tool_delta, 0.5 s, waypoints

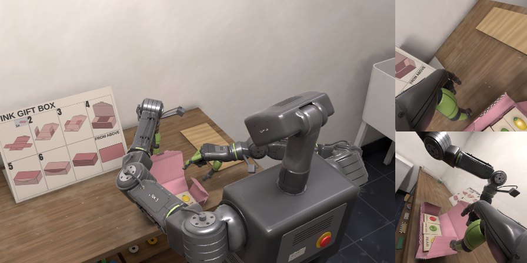R 46 1048 1175, -58 81 -5, -81 -58 -3, 45, tips 15 6 124, 15 88 126, 6 44 74, -10 40 66, -22 39 60. L -99 1057 1260, 12 94 -33, 33 -35 -88, 45, tips 15 -6 124, 15 -88 126, 6 -43 75, -10 -40 66, -21 -39 60. Base. Camera 1166, 3 60 80, 100 -5 0

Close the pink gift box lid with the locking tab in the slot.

R503504521500500500501t500500500i500499500m500500500r500500501l500500499 L499500500500500500501t500500500i500500500m501500499r500500500l500499500 B500500499
